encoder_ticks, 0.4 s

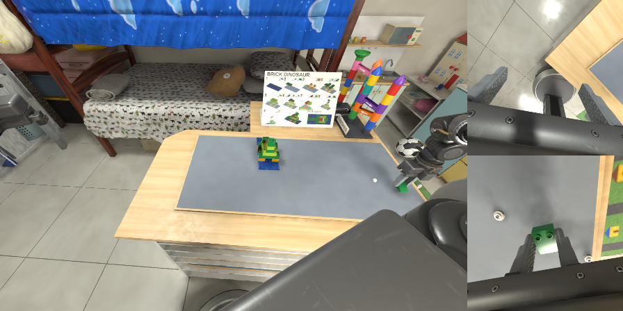R joints 91 91 -126 50 -62 21 -100, 208 -836 49, 0 0 -100, -42 -91 0, 30. L joints 130 20 -129 79 -75 41 142, 592 258 360, 0 0 -100, 0 -100 0, 110. Torso joints 732. Base. Head -26 46. Camera 123 -36 649, 63 -30 -72, -44 -90 0
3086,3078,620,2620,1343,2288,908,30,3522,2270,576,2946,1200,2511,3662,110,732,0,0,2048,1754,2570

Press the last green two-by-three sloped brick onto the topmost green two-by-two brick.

3184,3101,774,2846,1154,2090,1060,18,3522,2270,576,2944,1200,2512,3661,110,732,0,0,2048,1754,2570
